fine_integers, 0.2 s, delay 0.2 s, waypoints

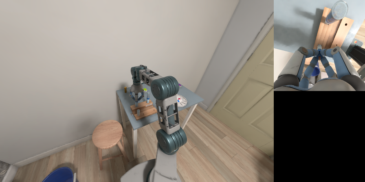R 596 -29 133, 0 0 -100, -94 35 0, 16, tips 0 -17 158, 18 0 157, 0 18 158, -18 0 157. Base. Camera 23 138 671, 76 -22 -60, -28 -96 0
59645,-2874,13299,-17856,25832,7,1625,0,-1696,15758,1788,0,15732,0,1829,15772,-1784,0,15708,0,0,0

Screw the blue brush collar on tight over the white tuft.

59650,-2838,12578,-17732,26022,-6,215,0,-1336,15640,1341,0,15522,0,1376,15520,-1434,0,15581,57,0,1
